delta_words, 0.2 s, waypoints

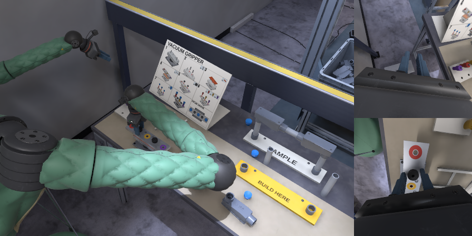R -171 1070 953, 1 100 0, 36 0 93, 36. L -374 995 1405, 66 70 26, 37 -1 -93, 19. Camera 1153, 0 72 69, 100 0 0

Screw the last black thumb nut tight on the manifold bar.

R right 0 ccw 28 tipleft 1 L right 0
